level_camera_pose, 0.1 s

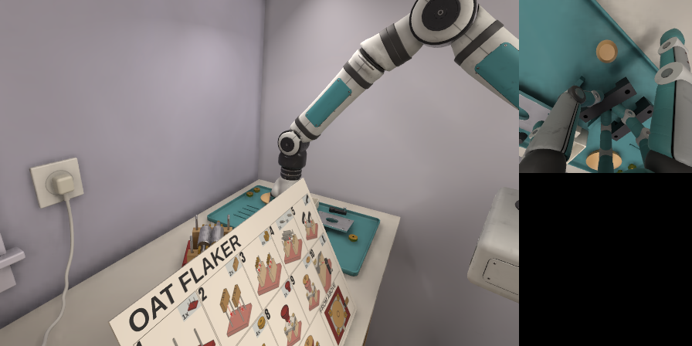R 101 447 762, -1 100 0, -71 0 71, 21, tips 0 -18 146, 106 -34 135, 10 15 146, -10 16 146, -106 -34 135. Base. Camera 1259, 1 36 93, 100 -4 0
R525612440499600500429500571021t500500500i500500500m500500500r500500500l500500500 B500500500

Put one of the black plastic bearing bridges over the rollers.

R525610441499600500429500571006t500510495i494502505m496492496r504492496l506502504
